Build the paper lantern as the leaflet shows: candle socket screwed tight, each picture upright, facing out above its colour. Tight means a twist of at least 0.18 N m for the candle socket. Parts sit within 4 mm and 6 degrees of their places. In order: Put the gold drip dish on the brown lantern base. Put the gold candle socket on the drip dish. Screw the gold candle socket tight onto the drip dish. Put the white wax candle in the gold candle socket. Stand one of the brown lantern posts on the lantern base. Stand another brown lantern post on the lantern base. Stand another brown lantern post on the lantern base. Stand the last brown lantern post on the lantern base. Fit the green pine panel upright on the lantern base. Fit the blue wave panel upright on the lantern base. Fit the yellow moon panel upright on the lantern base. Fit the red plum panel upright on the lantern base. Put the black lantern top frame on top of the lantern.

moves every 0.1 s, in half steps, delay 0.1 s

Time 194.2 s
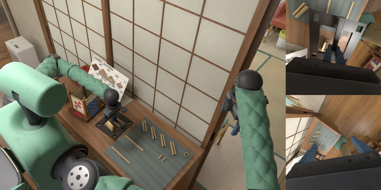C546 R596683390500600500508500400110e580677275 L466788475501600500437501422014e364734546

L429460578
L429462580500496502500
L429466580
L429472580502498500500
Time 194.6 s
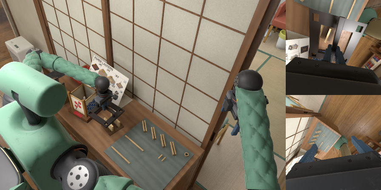C546 R596683390500600500508500400110e580677275 L451780493500600500439500421014e338723545

L426476584502496500500
L427484582500496500500e404454469
L427488582
L426494586500498500500
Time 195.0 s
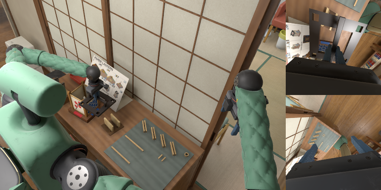C546 R596683390500600500508500400110e580677275 L435776511500600500441500419014e315713538

L427500582500496500500
L427506582502496500500
L429508580502496500500
L429508580
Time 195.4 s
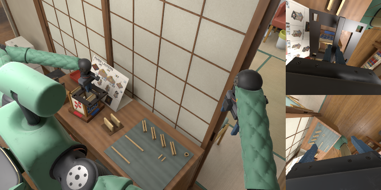C546 R596683390500600500508500400110e580677275 L419777529500600500443500418014e296705529

L434510575500498500500
L444510562
L456508548502498500500
L474510526
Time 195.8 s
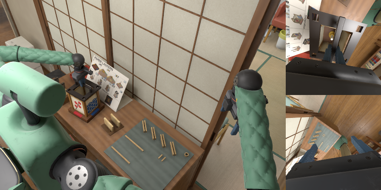C546 R596683391500600500508500400110e580677275 L406780545500600500444500417014e285701521

L491514509
L496508501
hold
hold
